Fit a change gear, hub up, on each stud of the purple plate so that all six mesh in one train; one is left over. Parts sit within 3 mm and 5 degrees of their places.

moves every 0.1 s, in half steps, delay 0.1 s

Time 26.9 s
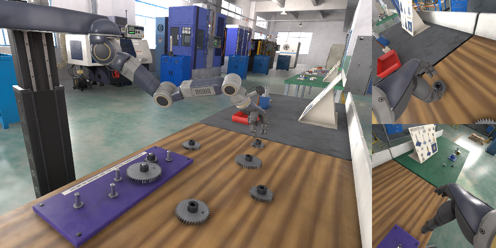C519 R412520322533594497463510408096t515488623i521606624m504606625r487607622l472604602e336505338 L578581463521595475423500436048t515485624i523422625m506422625r490459566l478461559e478552494

hold
hold
L498504501t500495500i500505500m500505500
L499512503
L497522503t500495500i500505500m500505500
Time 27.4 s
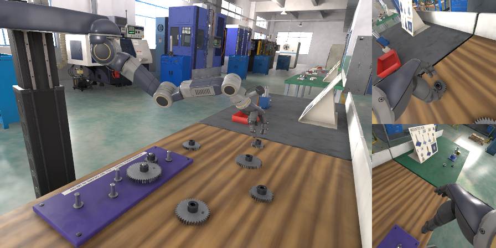C519 R412520322533594497463510408096t515488623i521606624m504606625r487607622l472604602e336505338 L578581463521595475423500436043t515483624i523425625m506425625r490459566l478461559e477553494

L497526503t500496500i500504500m500505500
L499524503t500496500i500504500m500505500
L498520501t500496500i500504500m500505500
L498514501t500496500i500504500m500505500
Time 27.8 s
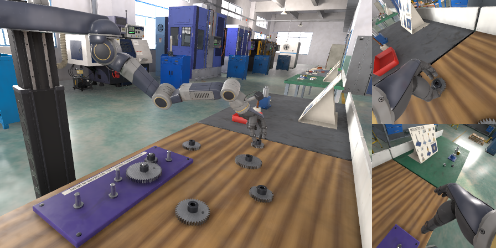C519 R412520322533594497463510408096t515488623i521606624m504606625r487607622l472604602e336505338 L578587463521595475423500436032t515478624i523430625m506431625r490459566l478461559e476555493

L496508501t500496500i500504500m500505500
Lt500495500i500504500m500505500
Lt500495500i500504500m500505500
Lt500495500i500504500m500499500
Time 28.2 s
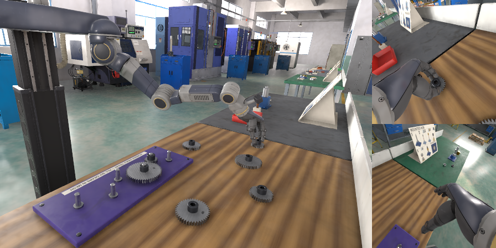C519 R412520322533594497463510408096t515488623i521606624m504606625r487607622l472604602e336505338 L577588463521595475423501436022t515473625i523435625m506437625r490459566l478461559e476555493

Lt499500500i500505500
Lt500494498i500502499m500503499
Lt501487496i499505498m500508498r500500498l501500498
Lt502484496i499505498r500500497
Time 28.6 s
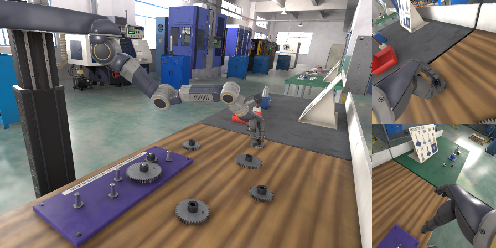C519 R412520322533594497463510408096t515488623i521606624m504606625r487607622l472604602e336505338 L577589463521595475423500436020t515472624i524437625m506437625r490459566l478461559e476555493

Li499506498r500500497l501499497
Lt501485496m500507497r500500497
Li499507498r500500497l501500498
L498496501t501485495r500500497l500500498
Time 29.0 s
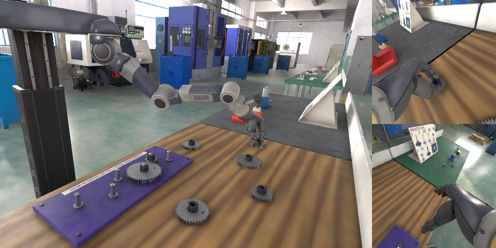C519 R412520322533594497463510408096t515488623i521606624m504606625r487607622l472604602e336505338 L577589463521595476423501436018t516471624i524437625m506438625r490459561l479460556e476555493

L498482501t501484495r500500497l500500498
L496462499m499508497l500500498
L485434492t501483495i499508498r500499497l500499498
L472416484500504500500t501482494i499509497m499509496l500499498
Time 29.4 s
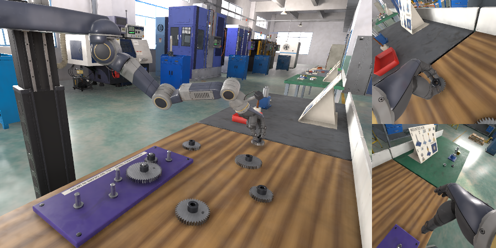C519 R412520322533594497463510408096t515488623i521606624m504606625r487607622l472604602e336505338 L576581462521595476423500436018t516470624i524437625m506438625r490459558l479460553e477554494

L448426469500508500500t502481494m500510496e499500504
L424450455500512500500i498509497r500499499l500499499e487518504
L411476447500514500500e477530499
L408492444501518502500r499499499e472534497
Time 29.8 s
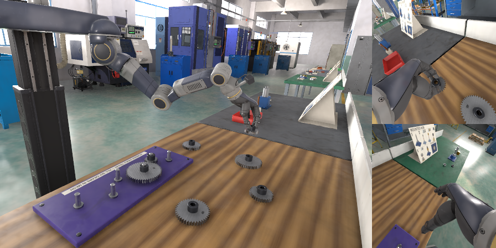C519 R412520322533594497463510408096t515488623i521606624m504606625r487607622l472604602e336505338 L562570453519595474418501442018t516470624i524437625m506438625r490458556l478458551e474558494

L407500442501520502500e471534495
L407500442503522501500e471530495
L405498443502524499500e473526494
L405498443500524500500
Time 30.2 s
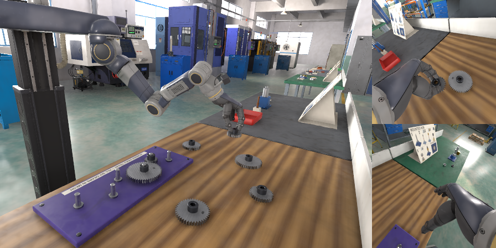C519 R412520322533594497463510408096t515488623i521606624m504606625r487607622l472604602e336505338 L542570440515595472410502456018t516470624i523437625m506438625r489458556l478458551e467565494

L408500444501524502500
L408500444501526502500
L408500444501526502500e484514489
L408498444501526502500e487510487
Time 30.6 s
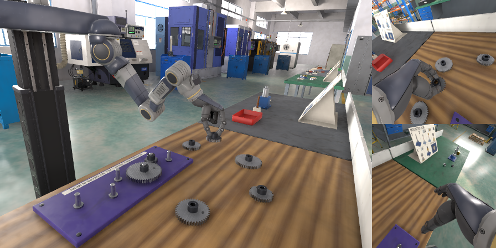C519 R412520322533594497463510408096t515488623i521606624m504606625r487607622l472604602e336505338 L521570427509595471403501474018t516470624i523437625m506438625r489458556l478458551e462569491

L410498443500526500500e489508485
L408498444502526499500
L408498446503526501500
L410498445501526502500
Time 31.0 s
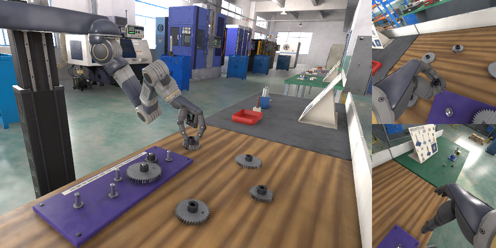C519 R412520322533594497463510408096t515488623i521606624m504606625r487607622l472604602e336505338 L501570414503596471400501493018t516470624i523437625m506438625r489458556l478458551e459571487

L410498443500524500500e498500473
L410498445500522500500e503496470
L410498445501522502500e501494464
L408498444501522502500e501492458
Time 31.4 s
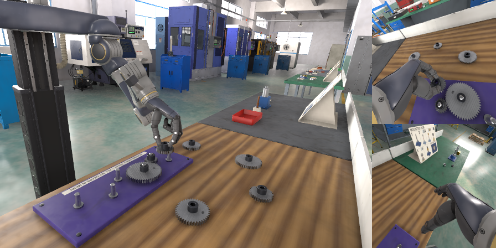C519 R412520322533594497463510408096t515488623i521606624m504606625r487607622l472604602e336505338 L482570401498596471401501511018t516470624i523437625m506438625r489458556l478458551e459571480

L408498444500520500500e500490454
L411502447500518500500e496490451
L421504452500514500500e493492454
L432508461501510502500e491492461
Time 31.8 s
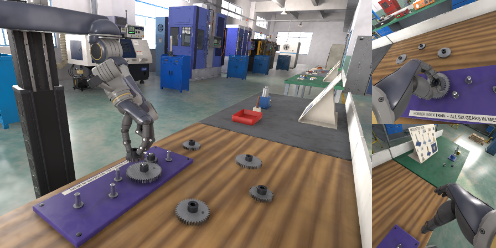C519 R411520322533594497463510408096t515488623i521606624m504606625r487607622l472604602e336505338 L462571389494596472403501524018t516470624i523437625m506438625r489458556l478458551e458569470

L454512475501506502500
L475512487498504501500
L491506497
hold
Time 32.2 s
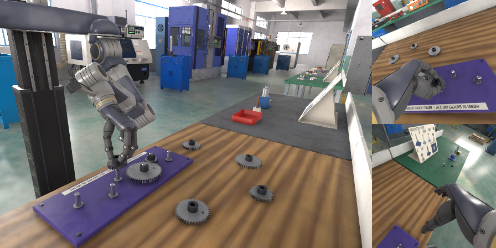C519 R411520322533594497463510408096t515488623i521606624m504606625r487607622l472604602e336505338 L455573385493596472404501527018t516470624i523437625m506438625r489458556l478458551e456569467

Lt500481494r500499500
L499498503
hold
L501500502499500498500
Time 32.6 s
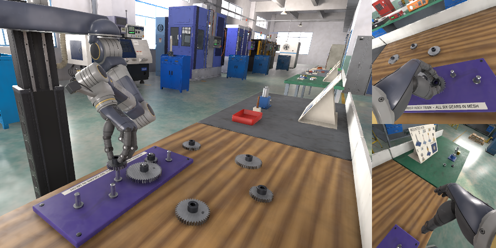C519 R411520322533594497463510408096t515488623i521606624m504606625r487607622l472604602e336505338 L455574385493596472404501527018t515470624i523437625m506438625r490457556l478458551e456569467

L501504502
L501508504497500499500
L501510504
L499512503
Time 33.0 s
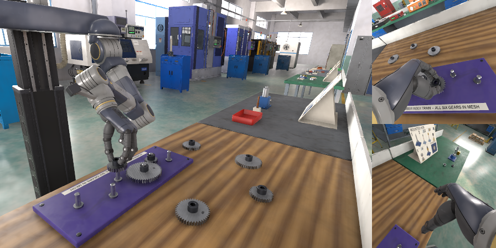C519 R411520322533594497463510408096t515488623i521606624m504606625r487607622l472604602e336505338 L456576385494596471404502527018t515470624i523437625m506438625r490457556l478458551e455570469

L499514503
L499514503
L499516503
L499516503
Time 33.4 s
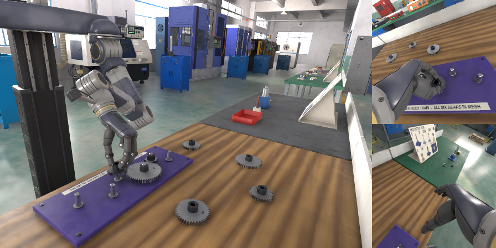C519 R412520322533594497463510408096t515488623i521606624m504606625r487607622l472604602e336505338 L456579385494596471404502527018t515470624i523437625m506438625r490457556l478458551e454572471

L499514504
L499512504
L499510503
L499508503
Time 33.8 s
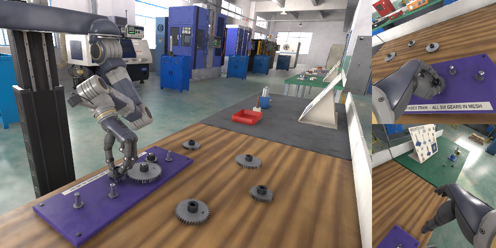C519 R411520322533594497463510408096t515488623i521606624m504606625r487607622l472604602e336505338 L456582385494596471404502527018t515470624i523437625m506438625r490457556l478458551e452573472

L499506503t502481494m499511495
L499504503
L499502503
hold
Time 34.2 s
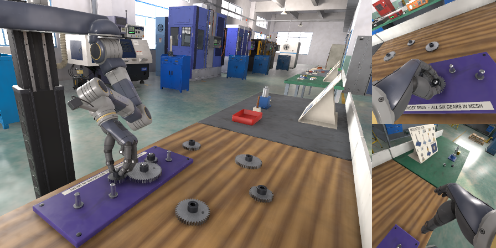C519 R412520322533594497463510408096t515488623i521606624m504606625r487607622l472604602e336505338 L456584385494596471404502527018t515470624i523437625m505438625r490457556l478458551e452574473

hold
Lt501486496i499507498m500508497
L499496503t500495499i500502499m500503499
L499484503t500501500i500499500m500499500
L503466503t500502500i500498500m500498500e520484483
L522444510500496500500t500503500i500497500m500497500e531476479
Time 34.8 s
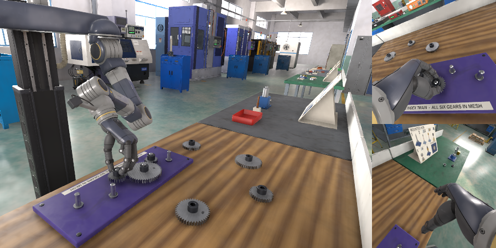C519 R411520322533594497463510408096t515488623i521606624m504606625r487607622l472604602e336505338 L456580385494596471404502527021t515472624i523436625m505436625r490457556l478458551e453572471

L547436520500492500500t500506500i500493500m500493500r500501502l500501501e533474485
L571456531500490500500t500512500i500487500m500487500r500503503l501502503
L591482540501484502500m501489500r500503504l501503504
L600496543503480501500r500501506l501501505
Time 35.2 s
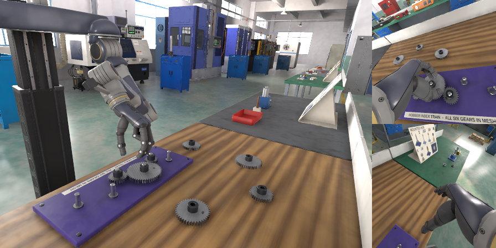C519 R411520322534594497463510408096t515488623i521606624m504606625r487607622l472604602e336505338 L470571390496596471402501519043t515482624i524424625m506424625r490460559l478461554e459569473

L600498543502478499500e518494530
L600498543502476499500m500499500r500499503l500500502
L600498541500474500500r500500502l500500502
L600500541500474500500r500500502
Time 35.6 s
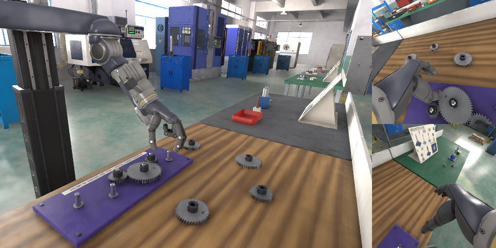C519 R412520322533594497463510408096t515488623i521606624m504606625r487607622l472604602e336505338 L493571399500596472400501501048t515485624i524422625m506422626r490459564l478461558e462568478

L600500541502472499500l501500502
L600498541502472499500r500500501e526480508
L600498541502472499500e530476507
L598500541503472501500e526476502
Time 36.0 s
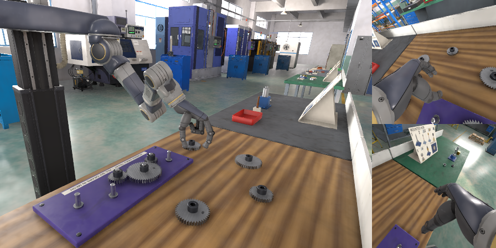C519 R412520322533594497463510408096t515488623i521606624m504606625r487607622l472604602e336505338 L515571408505596474402500481048t515485624i524422625m506422626r490460566l479461560e467564480

L598498541500474500500e525474500
L597498540502476499500
L600500541502476499500
L597506540500478500500
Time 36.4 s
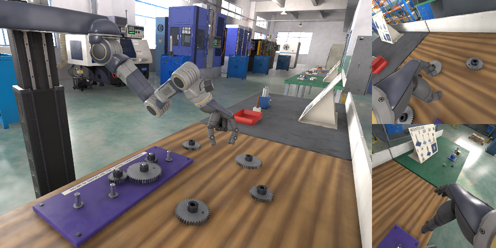C519 R412520322533594497463510408096t515488623i521606624m504606625r487607622l472604602e336505338 L538571417509597477407500462048t515485624i524422625m506422626r490460566l479461560e473558480

L595514538500482500500
L581526534501486497500
L563536526501490497500
L537534515
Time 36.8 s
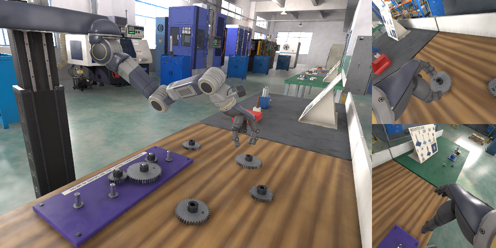C519 R412520322533594497463510408096t515488623i521606624m504606625r487607622l472604602e336505338 L556577425511597479412500452048t515485624i524422625m506422626r490460566l479461560e476553479

L515526508499498498500e503498503
L503514503
hold
hold
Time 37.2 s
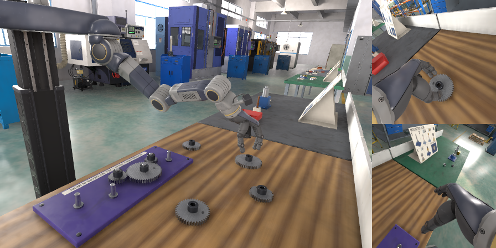C519 R412520322533594497463510408096t515488623i521606624m504606625r487607622l472604602e336505338 L558581426512597478413500451048t515485624i524422625m506422626r490460566l479461560e477553480

L498506501t500496500i500504500m500505500
L498514501t500495500i500505500
L498520501t500495500m500505500
L499524503t500496500i500504500m500505500
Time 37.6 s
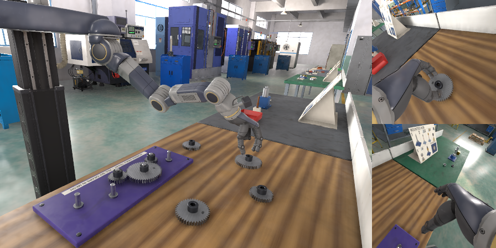C519 R412520322533594497463510408096t515488623i521606624m504606625r487607622l472604602e336505338 L558584426512597479413500451039t515480624i523426625m506427626r490460566l479461560e476554480

L499526503t500496500i500504500m500505500
L498522501t500496500i500504500m500506500
L498514501t500496500i500504500m500506500
L498506501t500496500i500504500m500506500
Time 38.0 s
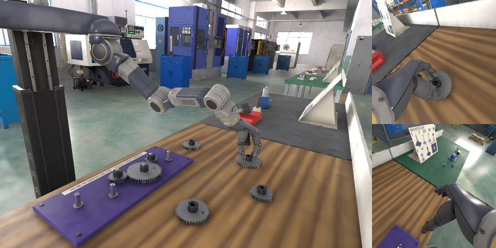C519 R412520322533594497463510408096t515488623i521606624m504606625r487607622l472604602e336505338 L558588426512597479413500451028t515476624i523431625m506434626r490460566l479461560e475556480

Lt500496500i500504500m500506500
Lt500495500i500504500m500500499
Lt500495500i500504500m500500499
Lt499500500i500505500
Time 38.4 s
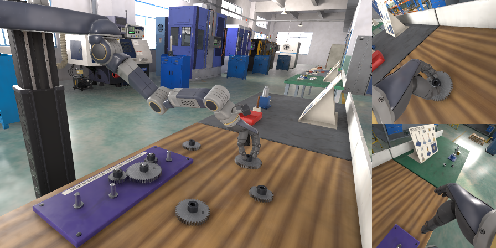C519 R412520322533594497463510408096t515488623i521606624m504606625r487607622l472604602e336505338 L558589426512597479413500451021t515471625i524436625m506435625r490460566l479461560e475556480

L499500503t500496498i500502499m500503499
Lt501486496i499505498m500508498r500500498l500500498
Lt502482495i499507498m500509497r500500497
Lr500500497l501500497
Li499507498r500500497
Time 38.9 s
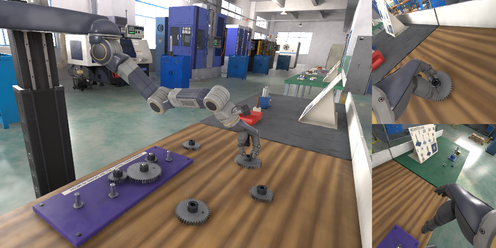C519 R412520322533594497463510408096t515488623i521606624m504606625r487607622l472604602e336505338 L558589425512597479413500451018t515470624i524437625m507437625r490460564l479461558e474556480

Lt501483495r500500497l501499497
Lm499509497r500500497
hold
Lt502482494i498508497r500499497l500500498
Lt502481494l500500498
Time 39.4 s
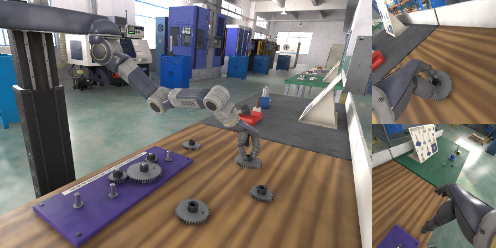C519 R412520322533594497463510408096t515488623i521606624m504606625r487607622l472604602e336505338 L558589426512597479413500451017t515470624i524438625m506438625r490460560l479460554e475556480

Lr500499497l500500498
Lt502480493l500499498
Li499509497r500499498
Lm500509496l500499499
L499492503t502479493i498510497m500510496r499498499
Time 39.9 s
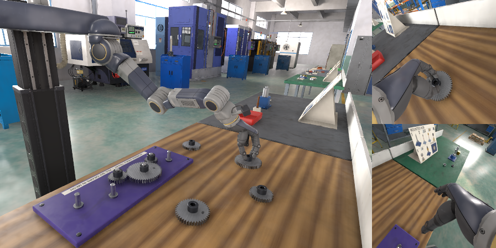C519 R412520322533594497463510408096t515488623i521606624m504606625r487607622l472604602e336505338 L558589426512597479413500451017t516469624i524437625m506438625r490458556l478459551e475556480

L499476503l500499500
L493448498t502477492
L482418491499502498500i498511496m500511495
L460414480500506500500
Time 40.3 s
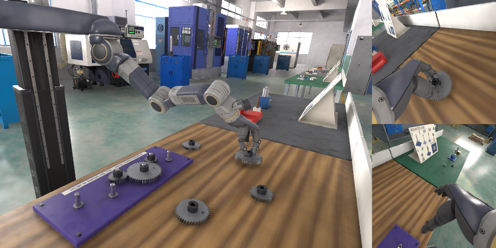C519 R412520322533594497463510408096t515488623i521606624m504606625r487607622l472604602e336505338 L557580425512597479412500452017t516469624i523437625m506437625r490457556l478458551e476554479

L436432466500510500500e503492491
L420458455500514500500e495504491
L412482451502516499500e486516490
L408494450502518499500e481520487
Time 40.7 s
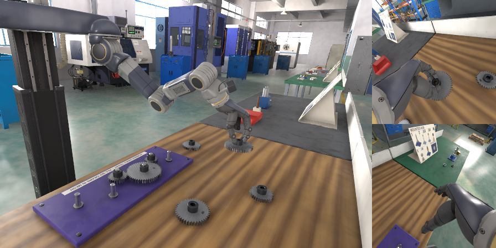C519 R412520322533594497463510408096t515488623i521606624m504606625r487607622l472604602e336505338 L541570415510597478408501460017t516469624i523437625m506437625r490457556l478458551e475555478

L408496450501522502500e481518487
L408496450501524502500e483514487
L408496450502524499500e484512484
L408496452502524499500e486510482
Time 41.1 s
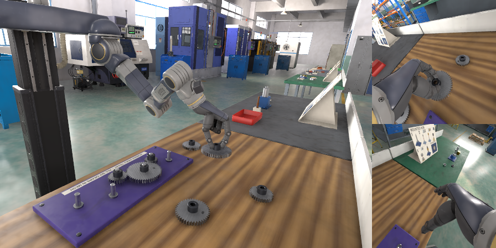C519 R412520322533594497463510408096t515488623i521606624m504606625r487607622l472604602e336505338 L521571404507597478403501477017t516469624i523437625m506437625r490457556l478458551e470559475

L410494452501524502500e487508479
L410496450501526502500e487506475
L410496450501526502500e487504475
L408496450500524500500e489500472
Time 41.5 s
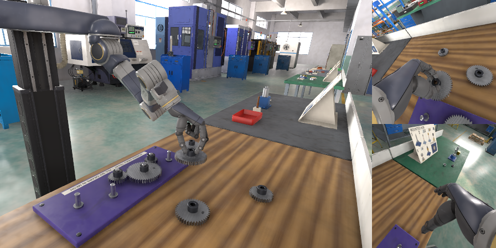C519 R412520322533594497463510408096t515488623i521606624m504606625r487607622l472604602e336505338 L501571392502598478400501496017t516469624i523437625m506437625r490457556l478458551e467561470

L410494452500524500500
L410496452503524501500
L410496452503522501500t501478491
L410496452500520500500
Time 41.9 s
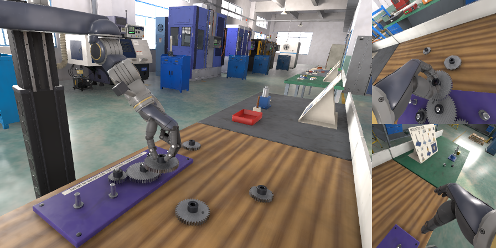C519 R412520322533594497463510408096t515488623i521606624m504606625r487607622l472604602e336505338 L481571381498598479401500513017t515469624i523437625m506437625r490457556l478458551e464561462

L410498452500520500500e484490459
L415500454500516500500e484488459
L426504459500512500500e482490464
L444508470498508501500
